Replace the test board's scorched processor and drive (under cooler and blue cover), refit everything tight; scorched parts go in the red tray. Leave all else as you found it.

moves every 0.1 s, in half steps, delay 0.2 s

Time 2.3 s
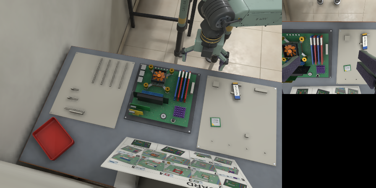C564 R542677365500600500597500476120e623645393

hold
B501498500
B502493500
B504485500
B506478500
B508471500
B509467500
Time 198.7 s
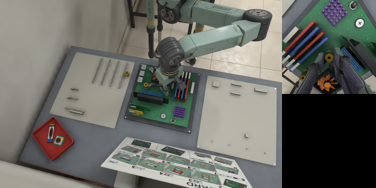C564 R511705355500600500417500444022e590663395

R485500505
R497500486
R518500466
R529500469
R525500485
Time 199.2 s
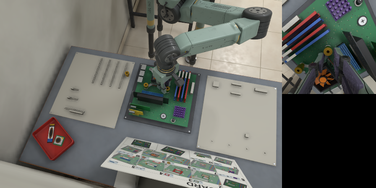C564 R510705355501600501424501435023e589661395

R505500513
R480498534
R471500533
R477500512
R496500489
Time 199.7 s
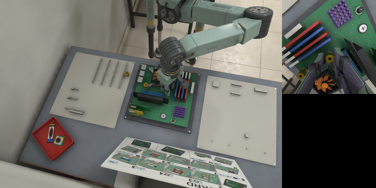C564 R510705357500600500424499435023e590660396

R520500466
R529500469
R523500486
R505500513
R480500534
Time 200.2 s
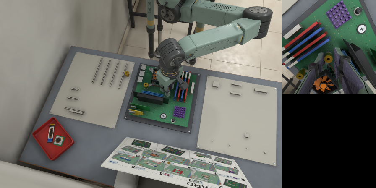C564 R513705353500600500424500435022e590661397

R471500533
R475500515
R496500489
R520500466
R529500469
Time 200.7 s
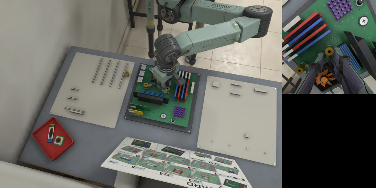C564 R508705358500600500424500435022e589660395

R523500486
R504500511
R482500534e500500500
R473500532
R477500512
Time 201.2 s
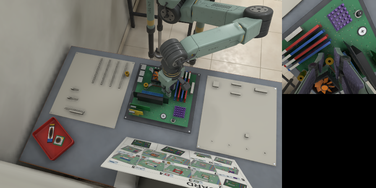C564 R512705355500600500424500435022e590661397

R494500489
R519500468
R531500468
R525500485
R505500513
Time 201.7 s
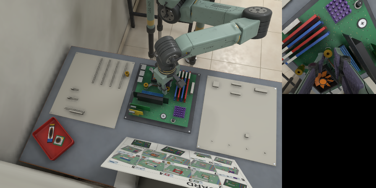C564 R512705354500600501424500435022e590661396

R480500534
R471500533
R477500512
R496500489
R518500466
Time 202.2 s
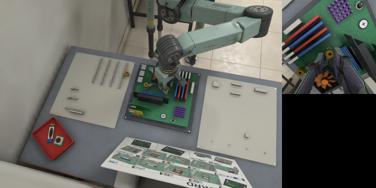C564 R509705358500600500424500435022e589660396

R529500469
R525500485
R505500513
R480500534
R471500533
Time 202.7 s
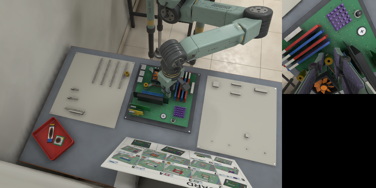C564 R513705354500600500424500435022e590661397

R477500512
R496500489e494506487
R519500468
R529500469
R525500485
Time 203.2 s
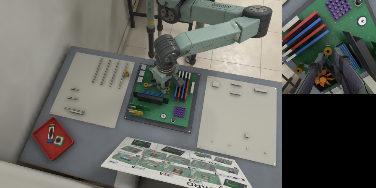C564 R509705357500600500424501435023e589661395

R506500511
R480500534
R471500533
R477500512
R495500487
